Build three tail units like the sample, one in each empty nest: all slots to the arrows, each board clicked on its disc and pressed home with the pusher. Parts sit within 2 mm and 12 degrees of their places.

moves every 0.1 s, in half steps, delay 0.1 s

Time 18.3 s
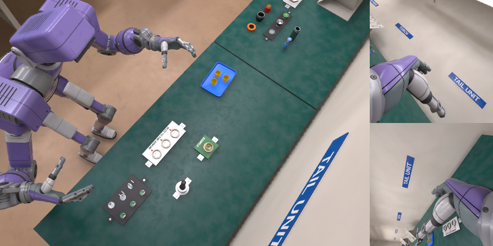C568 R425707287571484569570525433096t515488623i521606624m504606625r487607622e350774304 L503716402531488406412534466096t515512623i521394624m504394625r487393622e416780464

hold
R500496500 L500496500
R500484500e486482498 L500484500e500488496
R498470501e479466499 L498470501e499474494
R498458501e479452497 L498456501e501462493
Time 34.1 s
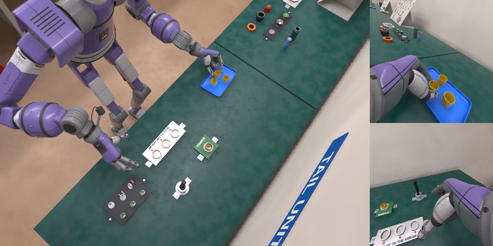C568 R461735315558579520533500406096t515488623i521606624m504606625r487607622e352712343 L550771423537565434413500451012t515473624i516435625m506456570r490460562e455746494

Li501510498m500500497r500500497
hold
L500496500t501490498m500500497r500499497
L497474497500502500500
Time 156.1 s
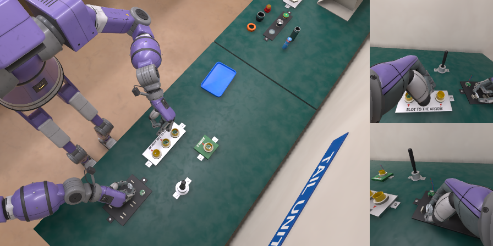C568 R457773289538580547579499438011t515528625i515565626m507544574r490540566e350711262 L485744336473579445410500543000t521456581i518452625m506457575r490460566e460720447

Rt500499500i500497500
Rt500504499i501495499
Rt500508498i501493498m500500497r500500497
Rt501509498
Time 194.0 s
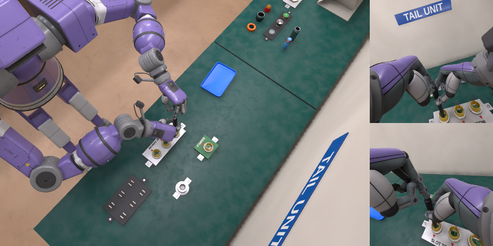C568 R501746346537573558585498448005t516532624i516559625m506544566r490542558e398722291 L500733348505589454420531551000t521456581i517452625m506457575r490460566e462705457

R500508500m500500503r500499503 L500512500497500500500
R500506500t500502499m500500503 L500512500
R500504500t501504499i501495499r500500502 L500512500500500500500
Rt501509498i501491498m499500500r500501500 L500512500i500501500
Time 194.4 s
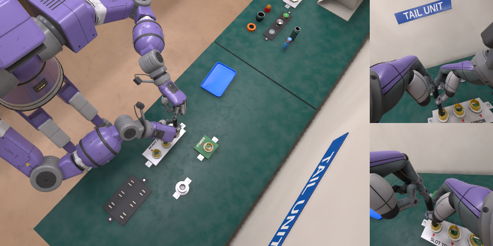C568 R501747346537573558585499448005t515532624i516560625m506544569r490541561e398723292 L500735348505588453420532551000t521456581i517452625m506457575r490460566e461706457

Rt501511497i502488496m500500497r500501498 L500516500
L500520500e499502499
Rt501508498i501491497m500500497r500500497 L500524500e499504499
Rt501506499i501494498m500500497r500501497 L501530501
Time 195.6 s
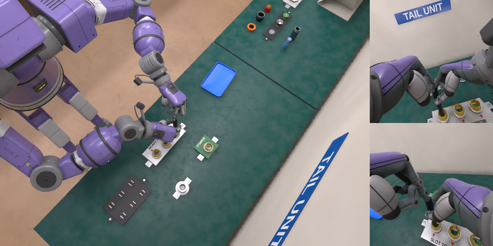C568 R501748346537573558585498448005t515532625i516559626m506544569r490541561e398723292 L500736348506588452421533551000t521457581i518455624m506457575r490460566e461706457

Rt500502499i500498499 L501502501501498501500
Rt500501500i500499500
Rt500499500i500501500 L500502503501500501500
Rt500499500i500502500 Li499498501
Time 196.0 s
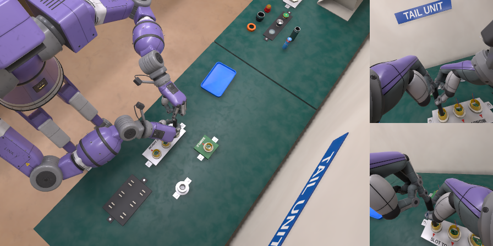C568 R501748346537573558585499448007t516530625i516560626m506544569r490541561e398723292 L500736348505588453420532551000t521457581i518455624m506457575r490460566e462706457

Rt500498500i500503500
Rt500497500i499503500 Li499497501
Rt500498500i499504500 Li499496501
Rt500500499m500500502r500499503
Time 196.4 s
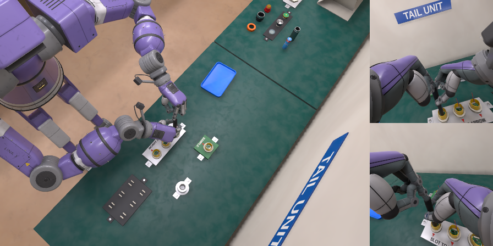C568 R501748346537573558585499448011t515528625i515563626m506544569r490541561e398723292 L500736348505588453420532551000t521456581i517453624m506457575r490460566e462705457

Rt500501500i500502500m500499503r500499504
R499500496m500499503 Li499496501
R496500493m500500502r500500502
R497500494m500500502 Li498495501
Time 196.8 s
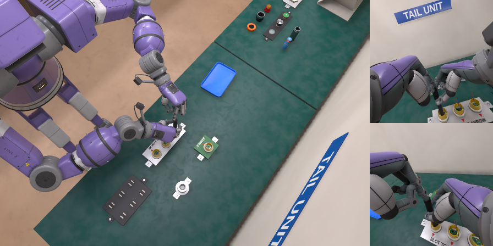C568 R501748346537573558585498448010t515529625i515565626m507543572r490540565e397723291 L500736348505588453420532551000t521456581i517453624m506457575r490460566e462705457

Rr500500501
hold
Li498495501
Rt499504500i500496500
Rt500506499i500495499
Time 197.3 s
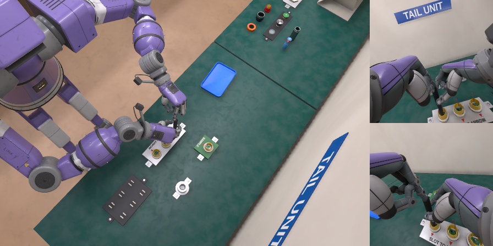C568 R500748345537573558585498448009t515529625i515564626m507543574r490540566e397723291 L500736348505588453420532551000t521456581i517451625m506457575r490460566e462705457

Rt500502500i500498500
Rt500502499i500498499
Rt500506498i501494498m500500499r500500499
Rm500500497r500500497 Li499495501
Rt501505499i501495499
Rm500500497r500500497
Rm500500497r500500497
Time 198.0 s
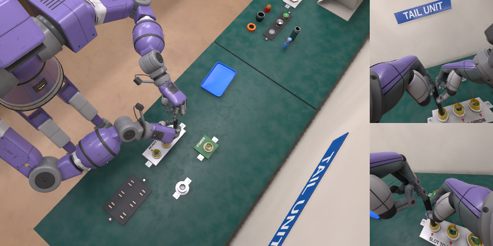C568 R500748345537573558585499448004t515533624i516561625m507543570r490540562e397723291 L500736348505588453420532551000t521456581i517451625m506457575r490460566e462705457

Rm500500497
Rm500500497r500501498
R500494500t501506498i501494498m500500497r500501498 L500496500
R500478500m500501498 L501480499
R495466494m500501498r500501498 L496462496i498495501
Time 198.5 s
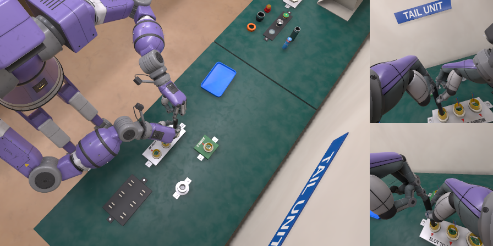C568 R500746345537573558585499448004t515533624i516561625m507544566r490541559e398722291 L500734348505588453420532551000t521456581i517451625m506457575r490460566e462704457

R478466485499500499500 L482454487503500500500i498494501
R463478472t501507498i501492498 L468462472i499495501
R456494456499498499500t501508498i501491498m500500498r500501499 L462482456i500501500
R459506453499498499500t501509498r500501498e452498457 L463502452
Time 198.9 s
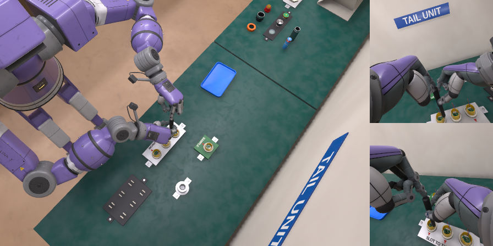C568 R494741340537573557585497448004t515533624i516560625m507545565r490542558e392722285 L495727343505589454420531551000t521456581i517451625m506457575r490460566e465708452

R472508461i501491497e463496466 L473510460i500501500
R484506474t501510497i501491497e478496479 L485510473i500501500
Rt501509497i501492497m500501499 L495506489
Rt501508498i501493498
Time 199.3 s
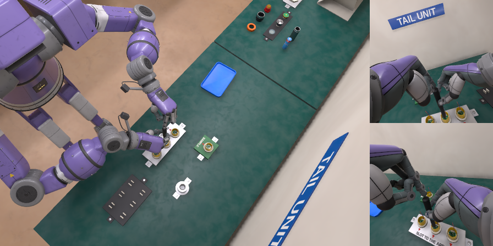C568 R490743334537573557586496449004t515534624i516560625m507545563r490543556e387721280 L491729337505589454420531552000t521456581i517452625m506457575r490460566e465715445

Rt501509498i501492498
Rt501511497i502490497
Rt501510497
Rt501507498i501492498
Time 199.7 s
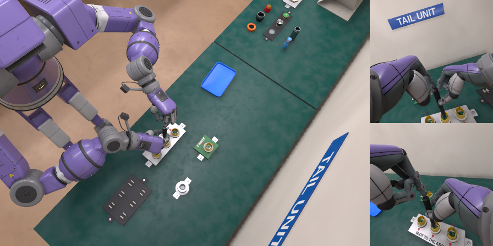C568 R490743334537573557586497449004t515534624i516560625m507546563r490543556e387721280 L491729337505589454420531552000t521456581i517452625m506457575r490460566e465715445

Rt500504499i500495499m500499501r500500501 L500502500
R500504497500500497500t500503499i500496499m500499502r500499502 L497506500
R502510496500500494500i500497499m500499503r500499503 L497510500499498501500
R500512497t500502499m499499504r500499503 L497512500
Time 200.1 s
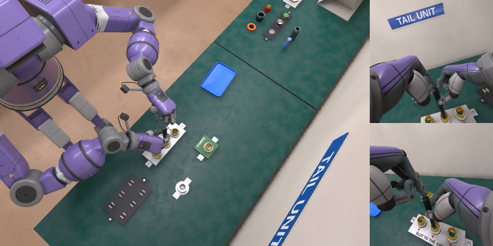C568 R490743333539572557586495449005t515533624i515561626m507544565r490542558e386722280 L491730337505588454420531551000t521456581i517452625m506457575r490460566e465716445

R500510500i500498499m499499504r500499503 L499512499
R500508500m500500504r500499503 L500512500
R500510500t501507498i501493498m500500502 L500512500
R500510500t502511497i502489497m500501498r500501499 L500512500
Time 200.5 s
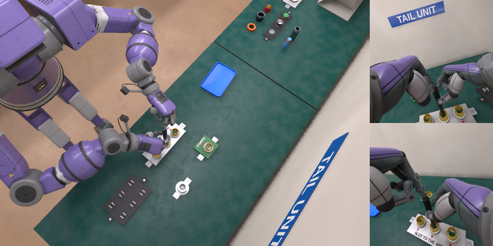C568 R490746333539572557586495449004t515533624i516560625m506544569r490541561e386723281 L491733337505588453420531551000t521456581i517452625m506457575r490460566e464717445

R500510500m500500497r500500497 L500512500
R500508500t501511497m500500497r500500497 L500512500
R500506500m500500497r500501497 L500512500
R500504500r500501498 L499512499
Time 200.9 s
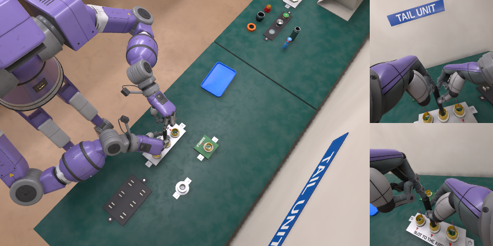C568 R490747333539572557586494449003t515534624i516560625m506544565r490542558e385724281 L491735337505588453420531551000t521456581i517452625m506457575r490460566e463718445

Rt501509498i501491497m500501498r500501498 L499512499
R501500501t501508498i501492497m500501498r500501499 L500514500
Rt501507498i501493497 L501518501
R501502501t501505498i501494498m499500500 L501522501
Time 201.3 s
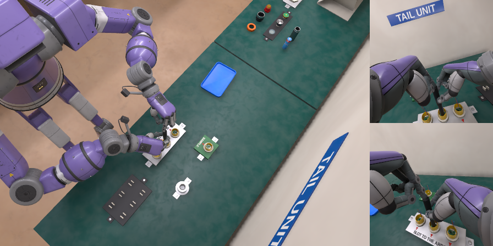C568 R490748333539572557586495449004t515534624i516561625m507545563r490543556e385724281 L491735337506588452420533550000t521456581i517452625m506457575r490460566e462719446

Rt502506498i501493498m500500501r500500501 L500526500
Rt502509498i502489497 L500530500
Ri502488497r499500500 L499534501
R501502499i502487496r500500499 L503502500500500500500
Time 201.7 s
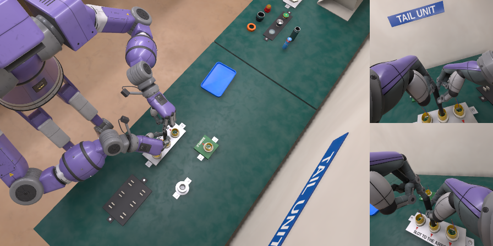C568 R490748333539572557586494449003t515535624i516561626m507545564r490543557e385724281 L491736337506587451420534550000t521456581i517451625m506457575r490460566e461719446

R503502500m500500499 L501500499503500503500
Rt501509497 L503502497
Rt501510497i502489497 Li500501500
hold
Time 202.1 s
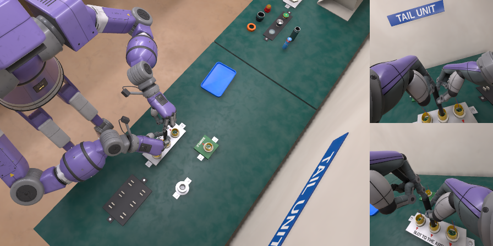C568 R490748333539572557586495449004t516534624i516560625m507545563r490543556e385724281 L491735337505588452420533551000t521456581i517452625m506457575r490460566e462719446

hold
R500498500i501491497 L500498500503500500500
R500484500t500506498i500494498 L500484500504500502500
R497468497t500505498i500495498m500500501r500500501 L497466497
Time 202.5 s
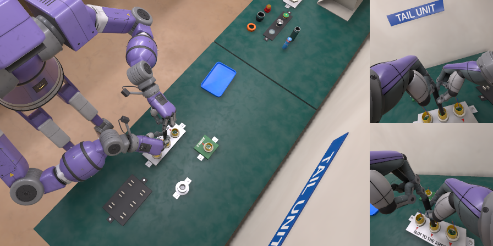C568 R490746334539572557586495449004t516533624i516560625m507545563r490543556e385724281 L491733337505588454420531551000t521456581i517453624m506457575r490460566e463718445

R486462488t500503499i500496499m500499503r500499502 L486454488
R471472475500498500500t500503499i500497499m500499504r500499503 L474454475
R460488461t501506499i501495499r500499503 L466476461503500500500
R458500449t501507498i501493498m500500501r500500501 L463498449
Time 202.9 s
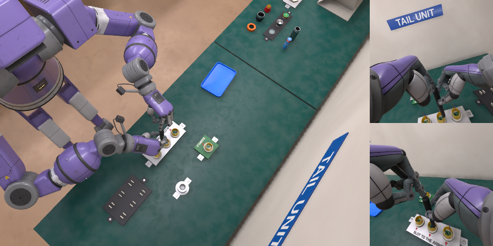C568 R485741329539572557586494449004t516533624i515561625m507544566r490542559e381721276 L486726332505589454420531551000t521456581i517453624m506457575r490460566e466720437

R467508456m500501499r500500499e456488470 L470512454
R480508470t500506499e472488479 L483510470
R492504486t500505499i501495498 L493506487
Rm500500501r500500501
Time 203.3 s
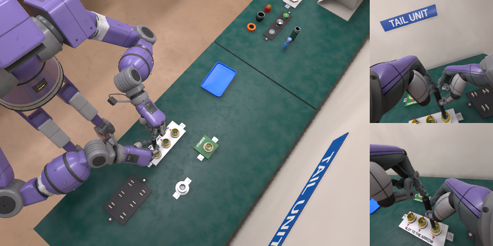C568 R480742322539572558586495449004t515533625i516560625m507545565r490542558e374719272 L482728325505589455420530551000t521456581i517453624m506457575r490460566e466726428

Rt500504499i500496499m500499502
Rt501506499i501495499r500500502
Rt501509498i501491498r500500501
Rt501508498i501492498m500501498r500500499
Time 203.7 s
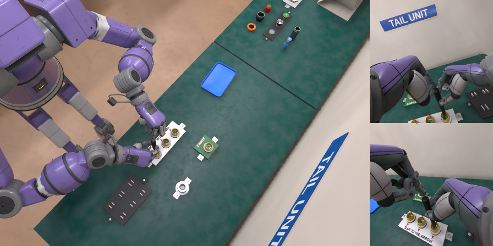C568 R480742322539572558586495449003t515534625i516560625m507544567r490542560e374719272 L482728325505589455420530551000t521456581i517453624m506457575r490460566e466726428

Rt501505498i501494498m500501499 L500502500
R501504499503500500500t501504499i501496499 L499506499499502499500
R503508497504502502500t500503499i500497499m500499502r500499501 L496510496497502500500
R503510497503502503500t500503499i500498499m500499503r500499502 L497512497497500500500
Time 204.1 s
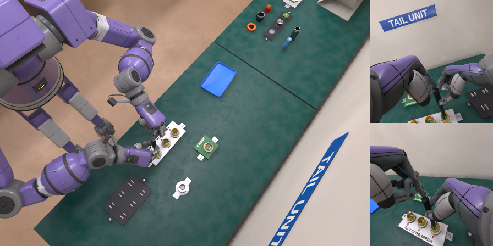C568 R481743322538571559586496449004t515533625i515560625m507544567r490541559e374720272 L482730325504589454420531552000t521456581i517453624m506457575r490460566e465726429

R501510499m500499503r500499503 L499512499
R500510500501500501500t500502499m499500503r500500503 L499512499
R500510500t500505499i500495499 L500512500
R500508500t501509498i502491498m500501500r500501500 L500512500
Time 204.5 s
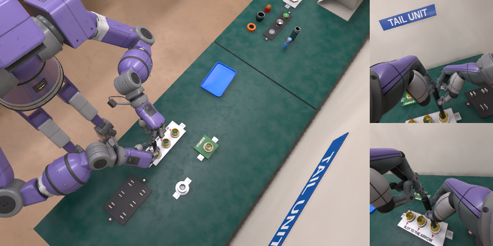C568 R481745322538571559586497449004t515533624i515561625m506544570r490541562e374720272 L481732324505588453420532551000t521456581i517453624m506457575r490460566e464727429

R500510500t501512497i502488497m500500497r500500497 L500512500
R500510500t501510497i502490497r500500497 L500512500
R500510500t501508498i501492498m500500497r500500497 L500512500
R500508500t500506498i500495498m500500497r500501498 L500512500
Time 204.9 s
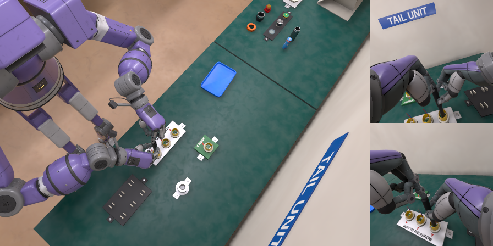C568 R481747322538571559586497449003t515534624i516560626m506544566r490541559e374721273 L482735324505588453420531551000t521456581i517453624m506457575r490460566e463728430

Rt501504499i500496499m500501499r500501499 L500512500
Ri500496499m500500501r500500501 L500512500
Rt500503499i500497499m500500503r500499502 L500514500i500499501e498498507
Rr500499503 L500518500
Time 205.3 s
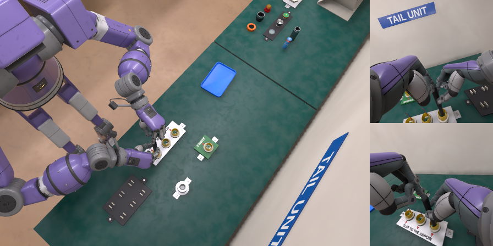C568 R481747322538571559586497449004t515533624i515561626m506544567r490542559e374721273 L481735324505588452420533551000t521456581i517453624m506457575r490460566e462728431

Rt500502500m500500503r500499503 L500524500i500498501
Ri500497499 L500528500
R501502501t501504499i501494498 L501534501i499498501
Rt501503499 L503538500i499501500
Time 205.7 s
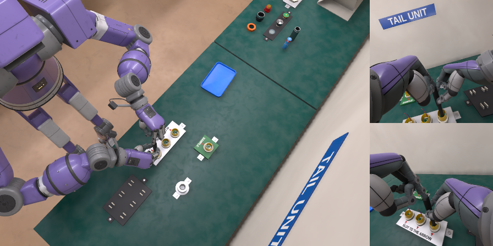C568 R481748321538571559586497448004t515535624i515563626m506544570r490541562e373721273 L481736324506587451421534551000t521456581i517450625m506457575r490460566e461728432

R501502499t501501500i501494499 L501502499500500500500
R501500499t500501499i501492498r500500499 L501500499503500503500i500503499
R501500499t500502499i501493498m500500499 L503502497
Rt499504499r500501499 Li500501500
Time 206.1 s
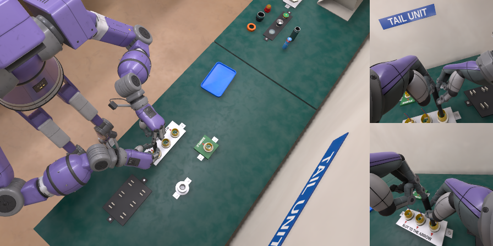C568 R481748321538571559586497449004t516533624i516560625m506544570r490541561e373721273 L482735324505587452421533551000t521456581i517452624m506457575r490460566e462728431

Ri501495499r500501499 Li500501500
Rt500505499m500500499
Rt500506499 L501502501503500500500
R501500501t501507498i501493498m500500498r500500499 L501502501504500502500
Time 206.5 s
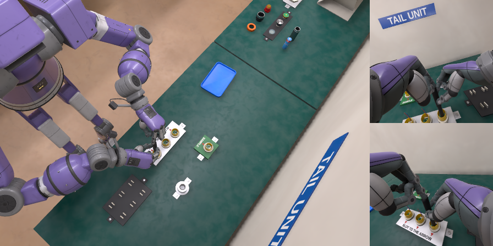C568 R481748321538571559586497449004t515533624i516560626m507544568r490542561e373721273 L481735324505588452421533551000t521456581i517453624m506457575r490460566e462728431

Rt500507498m500500498r500500498 Li500499500
Rm500500498
R500500500 Li500501500
Li499498501
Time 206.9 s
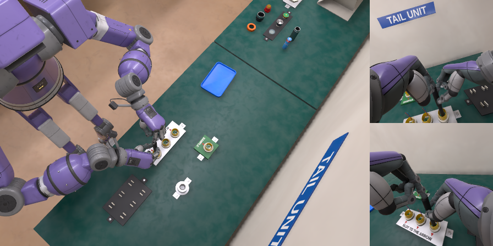C568 R481748322538571559586497449003t515534624i516560625m507544566r490542559e374721273 L482735324505588453421532552000t521456581i517452624m506457575r490460566e462728431

L500504500
Li500501500
R499484501 L503486503498496504500
R497460500 L507464507498490510500
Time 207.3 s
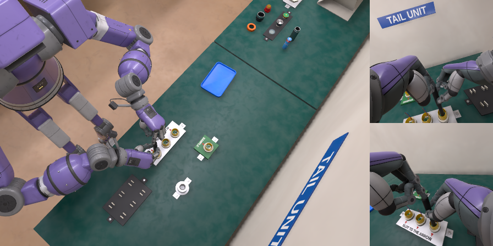C568 R481747322538571559586497449003t515534624i516560626m507544566r490542559e374721273 L482735325504588453420531551000t521456581i517453624m506457575r490460566e462728431

R491454476499500499500 L516458529498484516500
R481468444499502499500 L531472556496480523500
R504484425499508499500 L543492581495478524500i500499500e496458583
R546494424500514497500 L549508594492478524500
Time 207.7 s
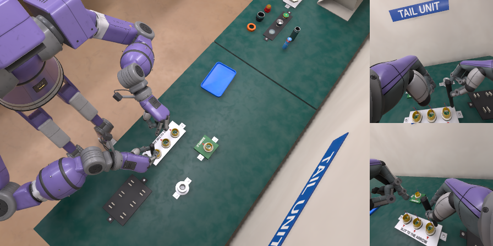C568 R481740310541571557584496445003t515534624i516560626m507544566r490542559e370716268 L488729337498587450409519537000t521456581i517453624m506457575r490460566e464723438

R579498426501518499500e549484506 L552520599491478522500
R587500426500520500500e560482512 L552522599491476522500i500501500
R586500425500520500500e563482518 L548518595489476521500i500502500
R580506430500518500500e562484522 L544518588490478518500i500501500e447468566
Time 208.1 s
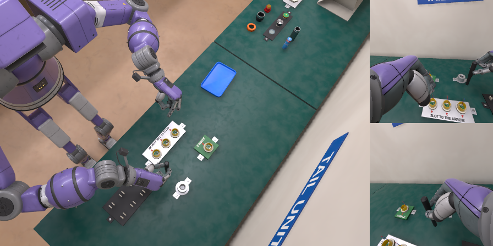C568 R499740295548571552576496435003t515534624i516560626m507544566r490542559e382713271 L498733357493582443402506520000t521456581i517453624m506457575r490460566e456710459

R566512444500514500500 L537518575492482515500i500499500
R549518459 L529514558494486511500
R526514478497504500500 L516506532497490506500
R510508490 Li500498501
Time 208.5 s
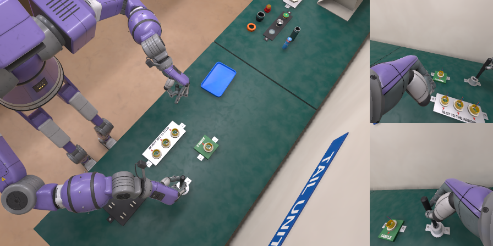C568 R508742287550571549573496431003t515534624i516560626m507544566r490542559e390710274 L503735367493579439401500511000t521456581i518455624m506457575r490460566e448709466

Li500498501
hold
Rt502506499m500500499r500501499
hold
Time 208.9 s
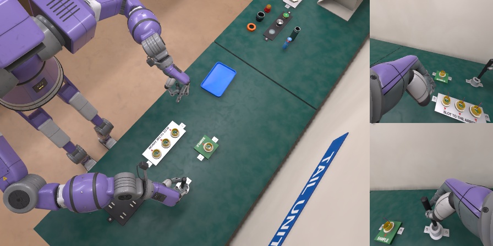C568 R508742287551571549572496431003t515534624i516560625m507544566r490542558e390711274 L503735367493579439401500511000t521456581i518453624m506457575r490460566e447709466

hold
hold
hold
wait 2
R500516497504500499500
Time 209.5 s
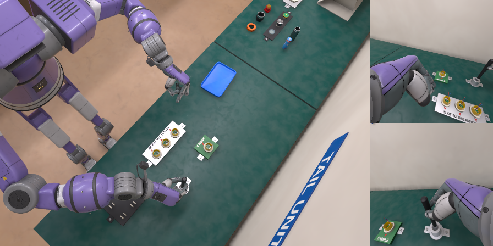C568 R508742287551571549572496431004t516533625i516560625m507544565r490543558e390711274 L503735367493579439401500511000t521456581i518453624m506457575r490460566e447709466

R499532496509500497500
R499542496507500499500
R500540497
R500532500
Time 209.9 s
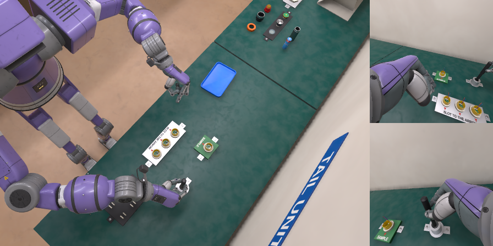C568 R508750287551568552572498431004t516533625i516560625m507544565r490543558e390713276 L503735367493579439401500511000t521456581i518453624m506457575r490460566e447709466

R499526501
R500514500
hold
hold
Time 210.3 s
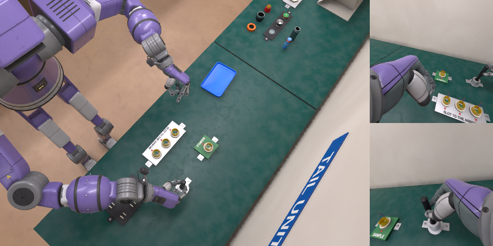C568 R508753287551569552572498431004t516533625i516560625m507544565r490543558e390715277 L503735367493579439401500511000t521456581i518453624m506457575r490460566e447709466

hold
Rt500503499i500497499
Rt501500500i500499500
Rt500499500i500501500
Rt500499500i500502500
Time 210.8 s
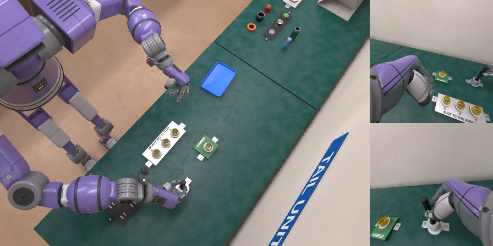C568 R508753287551569552572498431005t516532625i516561626m507544565r490543558e390715277 L503735367493579439401500511000t521456581i518453624m506457575r490460566e447709466

Rt500498500i500503500
Rt500497500i500503500
Rt500492500i500508500m500500502r500499503
Rt499488500i499511500r500499505
